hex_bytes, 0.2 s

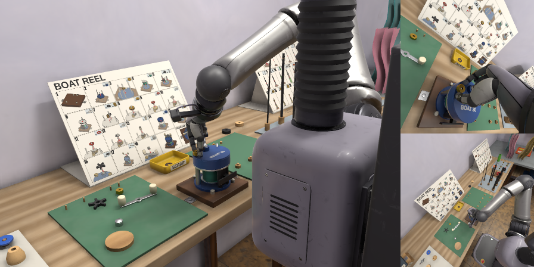R -24 319 749, 1 100 0, -34 0 94, 13, tips 12 22 104, 14 57 106, 6 37 55, -8 35 50. Base. Camera 429, -2 35 94, 100 5 0

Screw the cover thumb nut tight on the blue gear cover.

80E80380180E8144BED718008008008008008008008038238007F8821800800800
